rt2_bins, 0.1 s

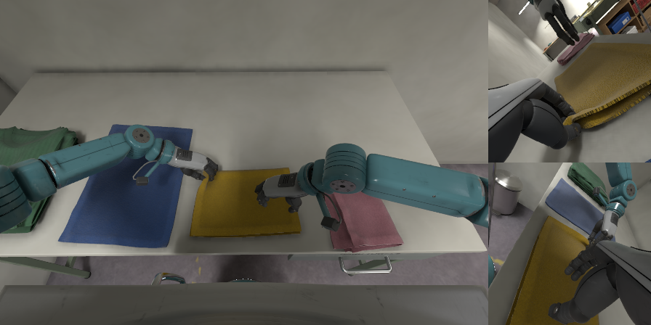R 333 -86 887, -3 -8 -100, 34 94 -9, 52, tips 15 13 124, 21 80 125, 4 80 125. L 451 117 817, 1 -24 -97, -3 97 -24, 3, tips 16 -41 122, 20 -60 125, 4 -58 124. Base. Head 0 57. Camera 114 0 1425, 54 0 -84, 0 -100 0

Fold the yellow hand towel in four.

0 128 128 128 128 128 128 117 128 128 128 128 128 128 128 128 128 128 128 128 125 128 128 255 128 128 128 128 128 128 128 128 128 128 128 128 128 128
